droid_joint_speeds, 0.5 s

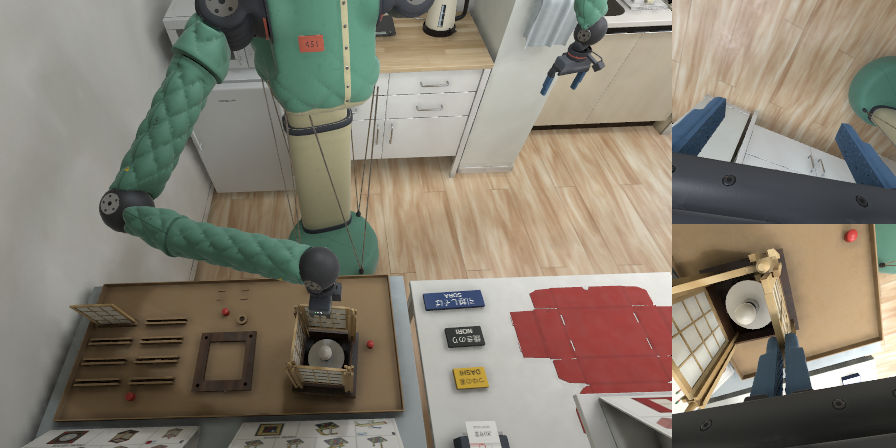R joints 55 41 -68 106 65 -94 -12, 725 -157 271, 0 0 -100, -95 32 0, 5. L joints 26 127 -91 114 115 -28 -29, 149 848 316, 0 0 -100, 0 -100 0, 110. Torso joints 944. Base. Camera 1086 -187 1146, -56 11 -82, 24 97 -3

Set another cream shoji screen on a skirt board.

[-0.06, -0.01, -0.03, -0.05, -0.06, 0.07, -0.03, 1.00, 0.00, 0.00, 0.00, 0.00, 0.00, 0.00, 0.00, 0.00, 0.000, 0.000, 0.000, 0.000]
